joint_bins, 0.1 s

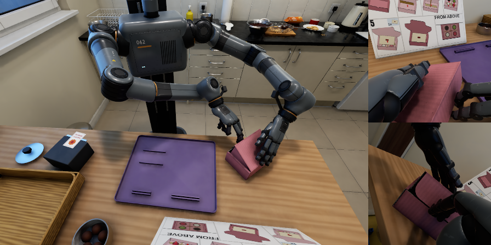R joints 85 12 -97 98 27 -72 104, 482 228 916, 20 7 -98, 92 34 21, 96, tips 17 -13 122, 29 106 124, 6 106 124, -13 40 67. L joints 24 66 -18 92 104 -71 2, 556 299 935, -36 -47 -81, -89 43 15, 27, tips 57 -104 74, 33 -143 96, 6 -152 101, -22 -144 97. Torso joints 657. Camera 884 -88 1481, -66 18 -73, 27 96 -1

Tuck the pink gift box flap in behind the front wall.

128 127 122 126 115 128 137 255 128 128 128 128 128 128 128 128 128 128 128 128 135 125 125 119 131 119 131 70 128 128 128 128 128 128 128 128 128 128 128 128 128
